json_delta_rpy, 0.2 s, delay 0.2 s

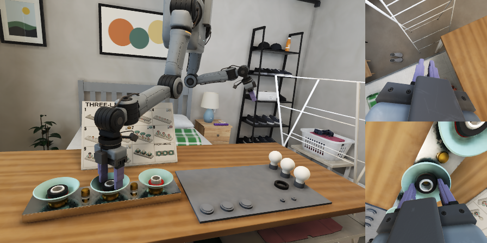R -53 -665 72, 0 0 -100, -97 26 0, 58. L 438 301 271, 48 13 -87, -4 -98 -17, 14. Base. Camera 292 -1194 446, -22 94 -26, 97 24 8

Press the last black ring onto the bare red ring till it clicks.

{"right": {"position": {"x": 15.2, "y": 2.8, "z": 15.5}, "rotation": {"roll": -0.1, "pitch": 0.0, "yaw": -0.5}}}
